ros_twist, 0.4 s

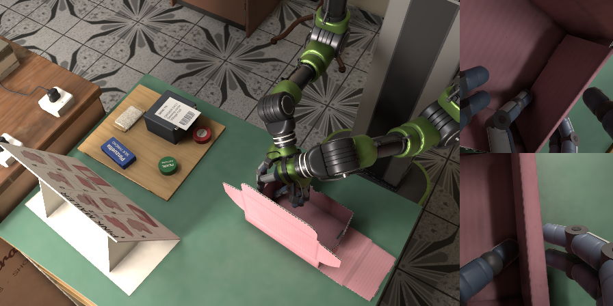R 514 -104 823, 50 0 -86, 0 -100 0, 18, tips 0 -22 143, 12 12 145, -12 12 144. L 545 -56 887, 17 -21 -96, 48 -84 27, 80, tips 0 49 146, 12 -48 147, -12 -47 147. Base. Camera 1061 255 1989, -41 -37 -83, -63 78 -4

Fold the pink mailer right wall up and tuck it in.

right_twist: {linear: {x: 0.000, y: -0.001, z: -0.001}, angular: {x: 0.00, y: 0.00, z: 0.00}}
right_gripper: {position: 0.016}
right_thumb: {thumb_x: 0.000, thumb_y: -0.002, thumb_z: 0.003}
right_index: {index_x: 0.000, index_y: 0.005, index_z: 0.004}
right_middle: {middle_x: 0.000, middle_y: 0.006, middle_z: 0.002}
left_twist: {linear: {x: 0.000, y: 0.000, z: 0.000}, angular: {x: 0.00, y: 0.00, z: 0.00}}
left_gripper: {position: 0.080}
left_thumb: {thumb_x: 0.000, thumb_y: 0.000, thumb_z: 0.000}
left_index: {index_x: 0.000, index_y: 0.000, index_z: 0.000}
left_middle: {middle_x: 0.000, middle_y: 0.000, middle_z: 0.000}
cmd_vel: {linear: {x: 0.000, y: 0.000}, angular: {z: 0.000}}
